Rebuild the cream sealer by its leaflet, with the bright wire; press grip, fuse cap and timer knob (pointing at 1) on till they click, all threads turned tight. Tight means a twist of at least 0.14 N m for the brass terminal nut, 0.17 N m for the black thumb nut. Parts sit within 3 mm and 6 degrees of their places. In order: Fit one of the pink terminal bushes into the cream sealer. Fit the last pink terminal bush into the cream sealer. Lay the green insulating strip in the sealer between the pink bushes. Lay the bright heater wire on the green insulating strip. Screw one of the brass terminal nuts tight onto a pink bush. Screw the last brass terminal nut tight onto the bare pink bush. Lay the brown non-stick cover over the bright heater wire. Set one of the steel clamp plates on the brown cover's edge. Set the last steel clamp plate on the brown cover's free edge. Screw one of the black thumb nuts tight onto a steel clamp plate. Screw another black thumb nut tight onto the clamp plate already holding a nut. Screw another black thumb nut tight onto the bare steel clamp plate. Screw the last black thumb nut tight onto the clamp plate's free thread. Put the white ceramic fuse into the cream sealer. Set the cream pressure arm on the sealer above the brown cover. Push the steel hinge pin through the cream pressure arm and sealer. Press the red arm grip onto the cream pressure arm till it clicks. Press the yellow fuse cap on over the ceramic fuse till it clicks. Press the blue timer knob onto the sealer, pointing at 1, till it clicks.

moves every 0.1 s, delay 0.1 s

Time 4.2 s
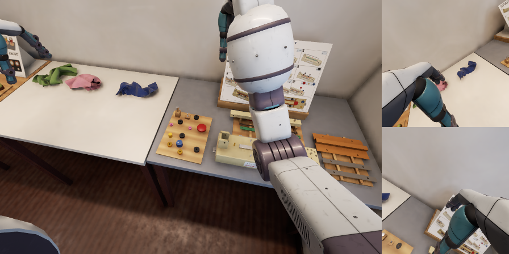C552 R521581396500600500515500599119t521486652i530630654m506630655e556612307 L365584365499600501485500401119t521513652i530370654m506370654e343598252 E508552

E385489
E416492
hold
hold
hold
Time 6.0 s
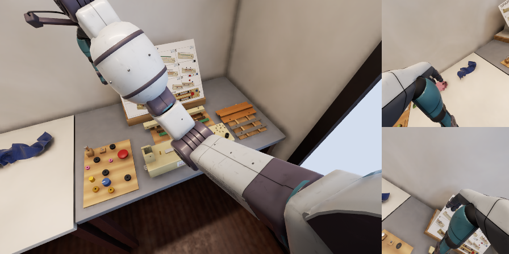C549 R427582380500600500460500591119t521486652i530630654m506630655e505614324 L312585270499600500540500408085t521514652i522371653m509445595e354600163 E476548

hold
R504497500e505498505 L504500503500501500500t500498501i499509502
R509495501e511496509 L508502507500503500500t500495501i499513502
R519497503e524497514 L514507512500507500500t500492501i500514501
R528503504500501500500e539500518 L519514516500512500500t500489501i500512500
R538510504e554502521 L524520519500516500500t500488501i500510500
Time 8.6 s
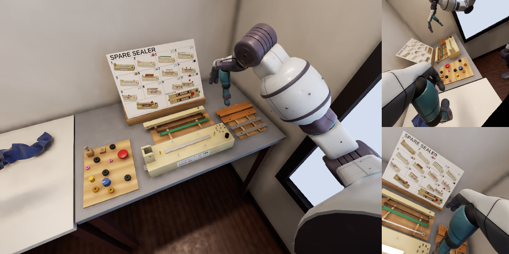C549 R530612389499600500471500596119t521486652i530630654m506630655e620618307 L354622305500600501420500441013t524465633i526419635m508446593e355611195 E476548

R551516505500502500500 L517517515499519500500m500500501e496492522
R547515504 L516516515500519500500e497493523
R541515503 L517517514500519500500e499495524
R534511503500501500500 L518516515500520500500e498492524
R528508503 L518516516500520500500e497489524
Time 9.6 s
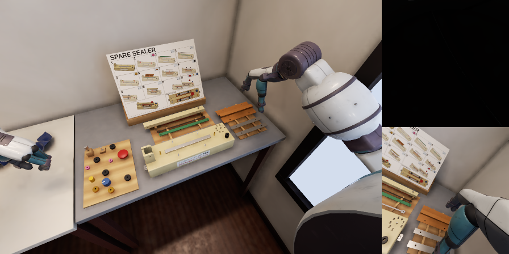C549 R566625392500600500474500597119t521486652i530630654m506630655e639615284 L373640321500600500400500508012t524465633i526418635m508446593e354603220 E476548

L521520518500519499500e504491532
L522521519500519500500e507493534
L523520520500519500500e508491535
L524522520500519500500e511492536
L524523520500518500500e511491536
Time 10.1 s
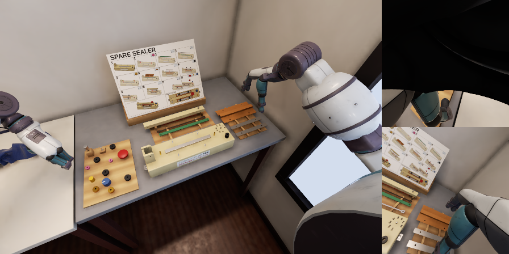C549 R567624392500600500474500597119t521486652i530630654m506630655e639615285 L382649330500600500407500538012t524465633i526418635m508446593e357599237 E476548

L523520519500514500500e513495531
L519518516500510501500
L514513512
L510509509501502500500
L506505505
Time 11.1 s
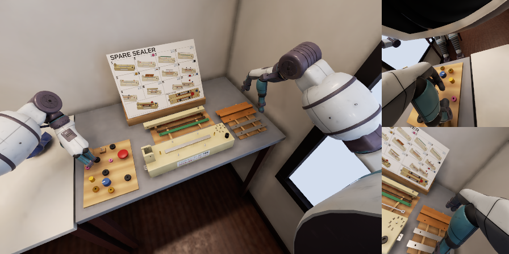C549 R566624392500600500474500597119t521486652i530630654m506630655e639615285 L395662340500600500420500560012t524465633i526418635m508446593e364598252 E476548

L496514493
L498515496
L499515498
L500514499
L500510500
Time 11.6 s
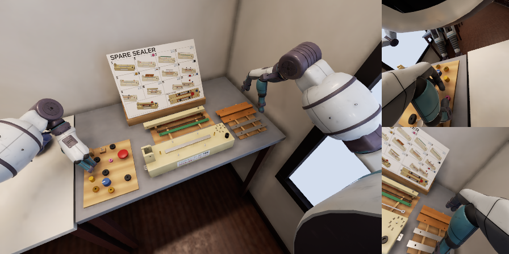C549 R567624392500600500474500597119t521486652i530630654m506630655e639615284 L394668338500600500420500560012t524465633i526418635m508446593e364601250 E476548

L500508500
hold
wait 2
Lt500499500i500501500
Lt500496500i500505500
hold
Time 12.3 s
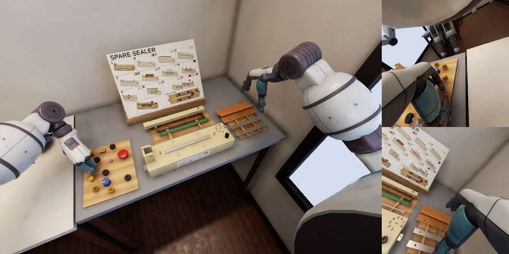C549 R566624392500600500474500597119t521486652i530630654m506630655e639615285 L394671338500600500420500560012t524465633i526418635m508446593e365602250 E476548

Li500505500
Li501505500
Lt500499500i501505500
Lt500498500i501505500
Lt500497500i500505500
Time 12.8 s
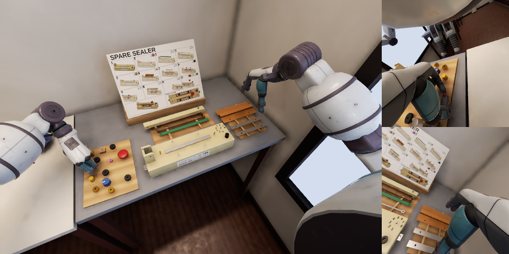C549 R567624392500600500474500597119t521486652i530630654m506630655e639615285 L394671338500600500420500560004t524461633i527426635m508446593e365602250 E476548

Lt500496500i500505500
Lt500501500i500501500
Lt500498499i500502498m500500498
Lt501497498i501503497m500501496
Lt501495498i501504498
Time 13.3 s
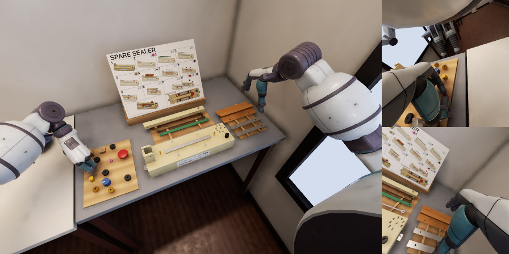C549 R566625392500600500474500597119t521486652i530630654m506630655e639615285 L394671338500600500420500560002t524460633i527430636m508446593e365602250 E476548

L500495500m500500496
L501489500m500500496
L502482501m500500496
L505478501m500500496
L513475502500501500500e497491504
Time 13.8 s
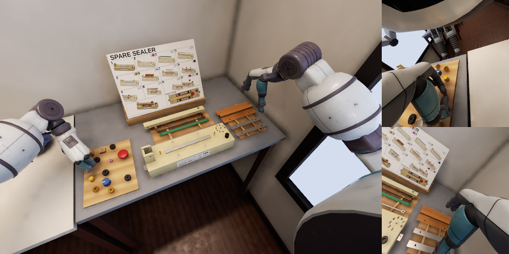C549 R567624392500600500474500597119t521486652i530630654m506630655e639615284 L394668338500600500420500560001t524459633i527430636m509446586e364601250 E476548

L523475503500504500500m500500497e500492508
L535478504499506500500e502488515
L544482505499508500500m500499498e504487520
L549482507500510500500e509489524
L552483507500511500500e512488527
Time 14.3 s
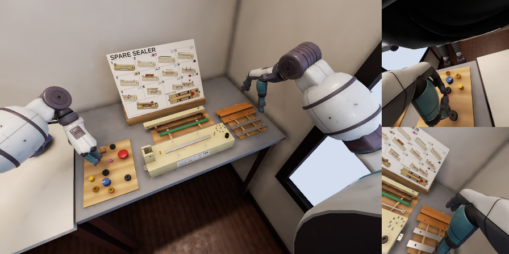C549 R567625392500600500474500597119t521486652i530630654m506630655e639615285 L405657339500600500424500564001t524459633i527430636m509446582e364595255 E476548

L553483506500511500500e514485530
L553482506500512500500e516485531
L553483506499513499500e518482533
L552483507499512499500e521483534
L552483507500512499500e522479534
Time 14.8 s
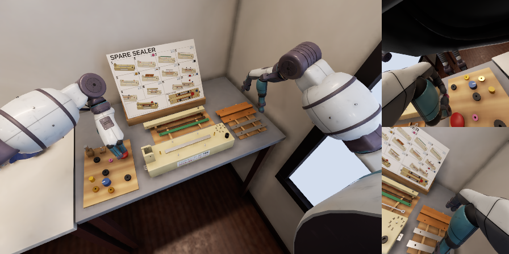C549 R567624392500600500474500597119t521486652i530630654m506630655e639615285 L431648342499600501438499578002t524459633i527430636m509445581e372588270 E476548

L553484506500511499500e525479534
L552484507500510500500e528483533
L550487506500509500500e531492530
L543501505500508500500e529503523
L534513504500505499500e525508516
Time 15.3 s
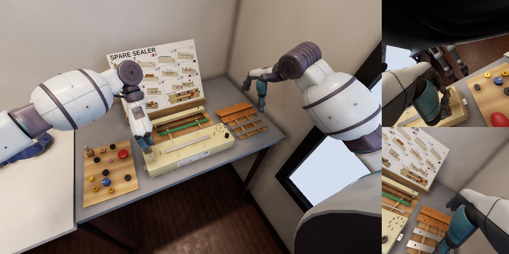C549 R566625392500600500474500597119t521486652i530630654m506630655e639615285 L460639346499600500456500590002t524459633i527430636m509445581e385580286 E476548

L520524503500502499500
L508525501
L501522500
L499516499
L500509500
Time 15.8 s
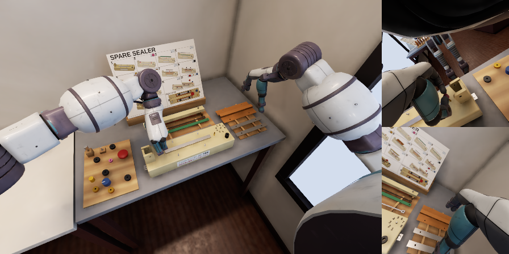C549 R567624392500600500474500597119t521486652i530630654m506630655e639615284 L470649347500600500460500592002t524459633i527430636m509445581e393585290 E476548

hold
hold
hold
hold
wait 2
L502500499500501500500
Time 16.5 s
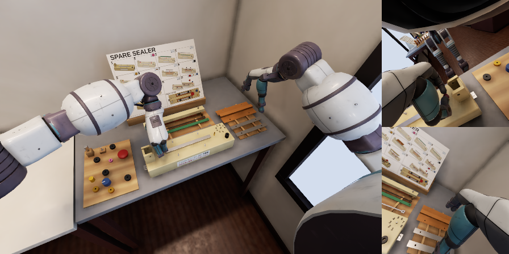C549 R567624392500600500474500597119t521486652i530630654m506630655e639615285 L470651347500600500460500592002t524459633i527430636m509445581e394586290 E476548

L504501498
L505502498
L503504499
L502505499
L500506499
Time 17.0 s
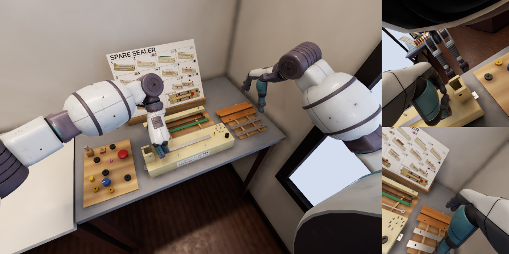C549 R566624392500600500474500597119t521486652i530630654m506630655e639615285 L471652346500600500461500592002t524459633i527430636m509445581e394587290 E476548

L500506500
L500507500
L500507500
L500507500
L500506500
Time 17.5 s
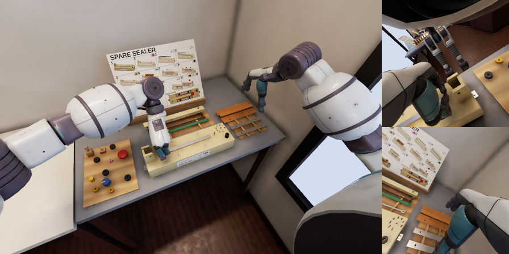C549 R567624392500600500474500597119t521486652i530630654m506630655e639615285 L472655346500600500461500592002t524459633i527430636m509445581e395589289 E476548

L500506500
L500505500
L500504500e500498501
L500504500
hold
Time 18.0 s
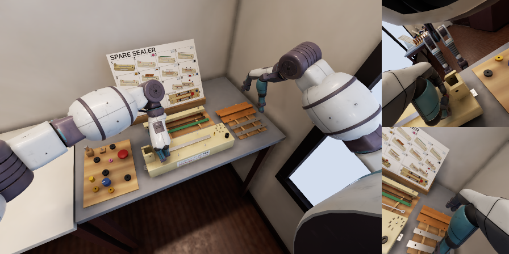C549 R567624392500600500474500597119t521486652i530630654m506630655e639615284 L472658346500600500461500592002t524459633i527430636m509445581e396590289 E476548

hold
hold
Lt499496499i500503499
Lt500499500i500501500
Lt500501500i500499500
hold
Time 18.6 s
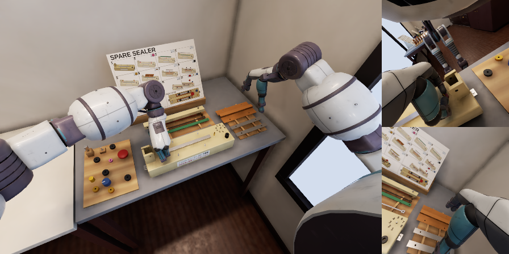C549 R567624392500600500474500597119t521486652i530630654m506630655e639615285 L472658346500600500461500592002t524459633i527430635m509445581e395589290 E476548

Lt501502500
Li500498500
Lt500503500i500497500
Lt500506500i499492500m500501503
Li499491500m500501507
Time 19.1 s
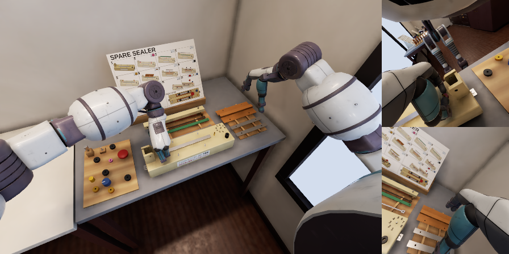C549 R567624392500600500474500597119t521486652i530630654m506630655e639615284 L472659346500600500461500592005t525462633i527427635m509445581e395589289 E476548

Lt500503500m500500508
Lt499499500i499497500m500500507
Lt500499500m500500505
Lt500499500m500500503
hold
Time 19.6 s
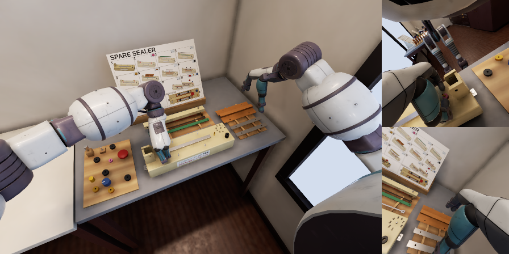C549 R567624392500600500474500597119t521486652i530630654m506630655e639615284 L472658346500600500461500592013t524465633i526419635m509446590e395589289 E476548

hold
Lm500500501
L500499500
L500494500
L500487500
L500477500
L499471500
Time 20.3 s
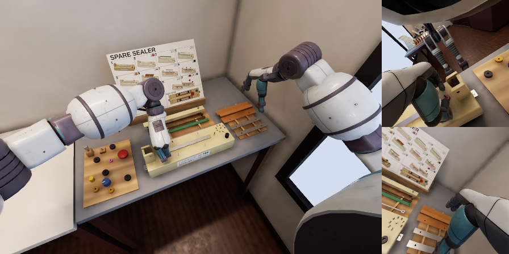C549 R567624392500600500474500597119t521486652i530630654m506630655e639615284 L472655346500600500461500592012t524465633i526419635m509446593e395588290 E476548

L496467500500497500500
L493468500499493500500e486485497
L488475500499487500500
L487484499499483500500
L485492499500481500500
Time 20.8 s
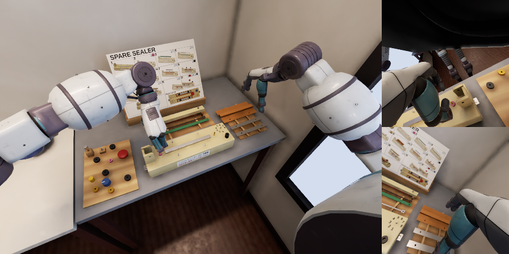C549 R567624392500600500474500597119t521486652i530630654m506630655e639615284 L469641346500600500453500588012t524465633i526419635m509446593e389582289 E476548

L485496499500480499500
L485499500500480499500
L485501499500480500500e479502480
L486502499500481500500e480501480
L486501500500480500500e481501479
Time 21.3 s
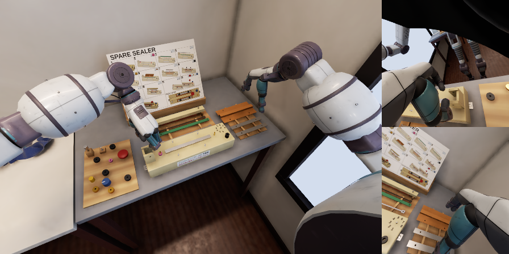C549 R567624392500600500474500597119t521486652i530630654m506630655e639615284 L461639345499600500423499564012t524465633i526419635m509446593e379583279 E476548

L487502500500480499500e482503479
L487502500500480500500
L488503499500481500500
L489503499500481500500
L488502499501480499500
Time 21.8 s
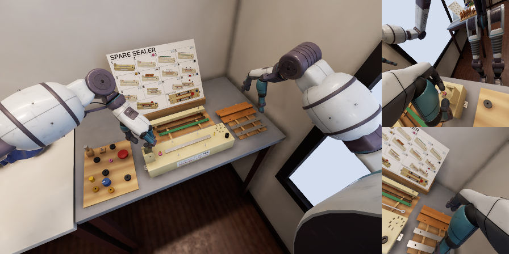C549 R567624392500600500474500597119t521486652i530630654m506630655e639615284 L454640346499600499406499534012t524465633i526419635m509446593e370584269 E476548

L488502499501480499500
L488502499500481500500
L489503499500481500500e485498480
L489502500500480500500
L489501500501480500500
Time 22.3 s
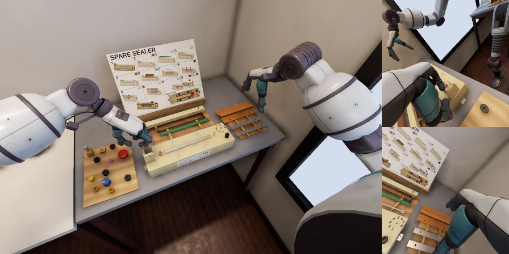C549 R567624392500600500474500597119t521486652i530630654m506630655e639615284 L449641345500600500400500501012t524465633i526419635m509446593e362585258 E476548

L489502500501481500500
L489502499500481500500
L489502499500480500500
L489502499500480500500
L489502499501480500500e490496480
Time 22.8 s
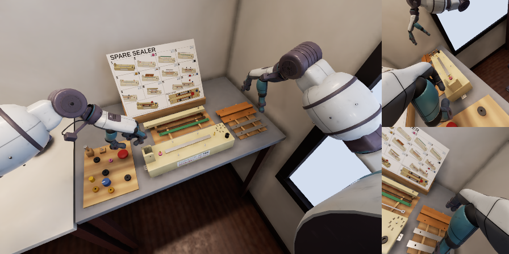C549 R567624392500600500474500597119t521486652i530630654m506630655e639615284 L444642345500600499405499470012t524465633i526419635m509446593e356584248 E476548

L489502500501481500500e490495482
L489501500501481500500
L490503499500481500500
L489502499500480500500
L489501500500480500500
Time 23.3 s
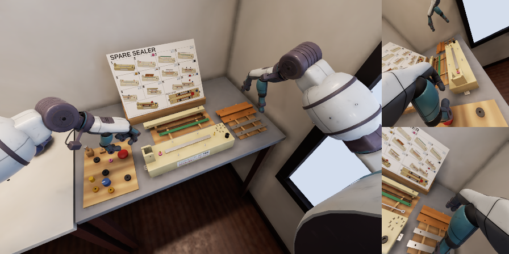C549 R567624392500600500474500597119t521486652i530630654m506630655e639615284 L438643345500600500422500437012t524465633i526419635m509446593e351583240 E476548

L489502500500480500500
L489502500501480500500
L489503499501480500500
L489503499500481501500
L489502500500481501500e499502492
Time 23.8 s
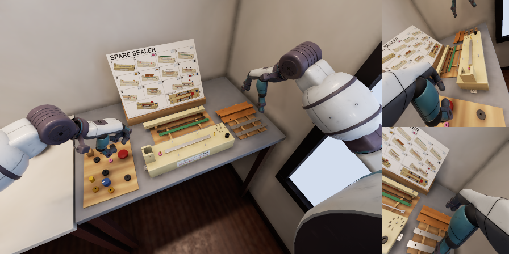C549 R567624392500600500474500597119t521486652i530630654m506630655e639615284 L432644345501600500449500414012t524465633i526419635m509446593e349584233 E476548

L489502500500480501500e499503493
L488502500500480500500
L488503499500480500500
L488502499500481501500
L488502499500481501500
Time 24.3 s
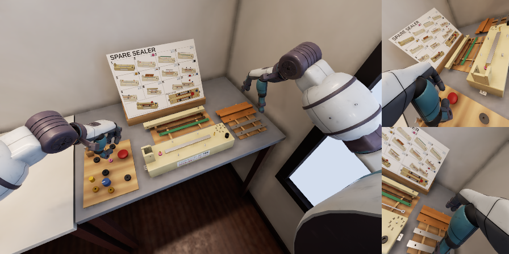C549 R567624392500600500474500597119t521486652i530630654m506630655e639615284 L426645345501600500481500402012t524465633i526419635m509446593e349587229 E476548

L487502500500480501500
L487503500500480501500
L487504499500480501500
L487505499500481501500e503506501
L492504500500488501500
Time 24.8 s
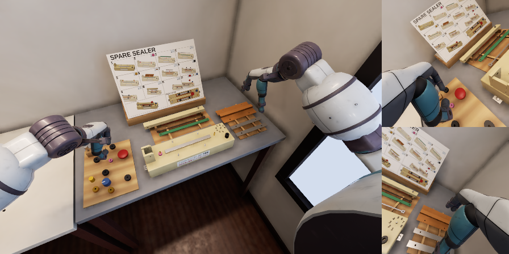C549 R567624392500600500474500597119t521486652i530630654m506630655e639615284 L419646345501600500516500401012t524465633i526419635m509446593e350591228 E476548

L497502501500495501500
L500500500
L500500500500500500500
hold
hold
L495504500500493500500
